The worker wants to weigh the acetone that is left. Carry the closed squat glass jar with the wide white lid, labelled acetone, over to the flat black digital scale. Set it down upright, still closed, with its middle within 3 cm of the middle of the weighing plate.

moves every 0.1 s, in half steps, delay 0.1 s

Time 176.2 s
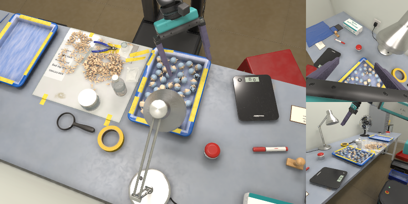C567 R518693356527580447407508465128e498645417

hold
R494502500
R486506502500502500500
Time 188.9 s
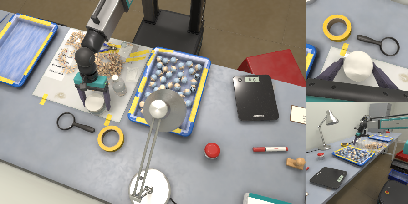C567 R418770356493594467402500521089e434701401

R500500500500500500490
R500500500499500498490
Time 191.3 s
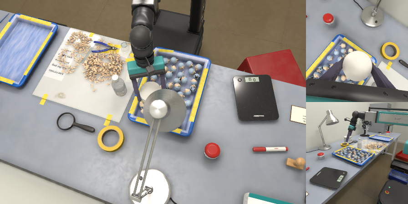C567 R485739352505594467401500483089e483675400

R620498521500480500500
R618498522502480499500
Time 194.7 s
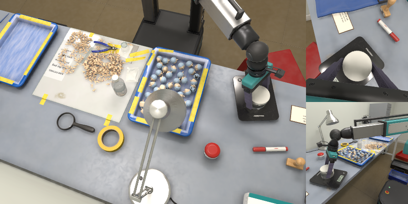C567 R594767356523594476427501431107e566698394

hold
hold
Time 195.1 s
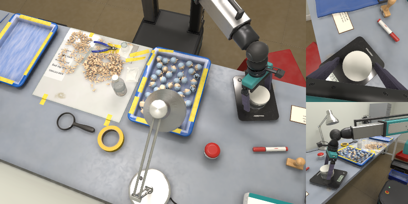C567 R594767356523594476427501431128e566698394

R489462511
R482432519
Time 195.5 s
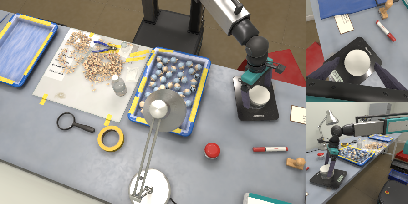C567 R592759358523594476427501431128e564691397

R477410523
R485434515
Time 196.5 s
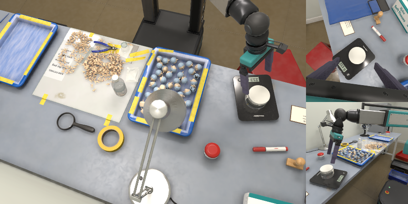C567 R587739363523594476427501431128e559674402

hold
hold
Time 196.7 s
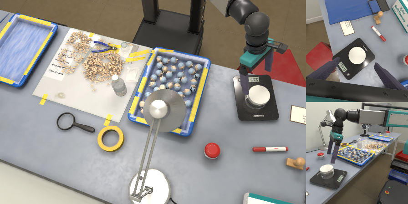C567 R587739363523594476427501431128e559674402

hold
hold
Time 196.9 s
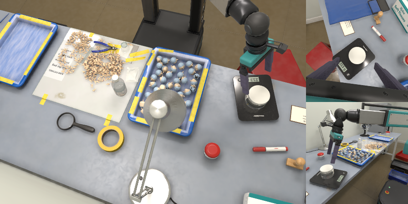C567 R587739363523594476427501431128e559674402

done
